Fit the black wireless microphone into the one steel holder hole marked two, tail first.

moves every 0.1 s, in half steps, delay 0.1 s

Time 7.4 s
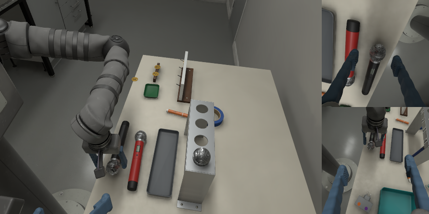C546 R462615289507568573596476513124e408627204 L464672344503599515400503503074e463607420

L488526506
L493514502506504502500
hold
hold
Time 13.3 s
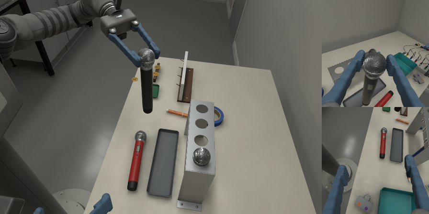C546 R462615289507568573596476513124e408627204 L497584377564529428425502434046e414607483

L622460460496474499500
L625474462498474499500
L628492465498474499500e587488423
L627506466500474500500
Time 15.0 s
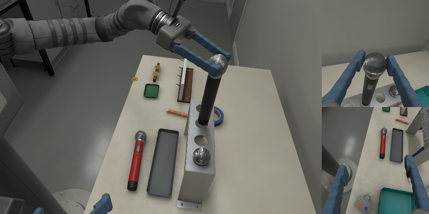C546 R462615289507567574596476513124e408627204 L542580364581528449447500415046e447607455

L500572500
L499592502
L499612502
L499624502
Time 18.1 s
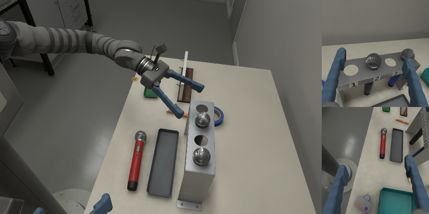C546 R462615289507567574596476513124e408627204 L528619373581529450447500415124e427628467

L467480520
hold
L496498502
hold
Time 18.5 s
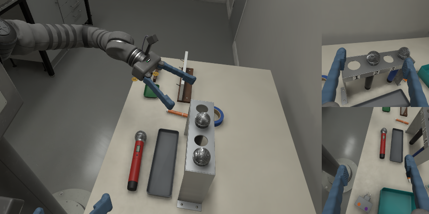C546 R462615289507567574596476513124e408627204 L523616376581530450447500415124e422624472

hold
hold
hold
hold
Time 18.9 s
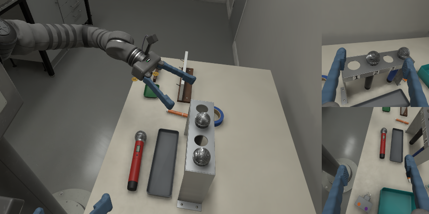C546 R462615289507567574596476513124e408627204 L522616376581530449447500415124e422624472

hold
hold
hold
hold
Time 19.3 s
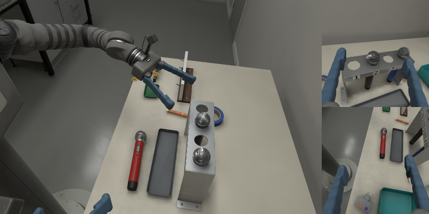C546 R462615289507567574596476513124e408627204 L522616376581530449447500415124e422624472

done
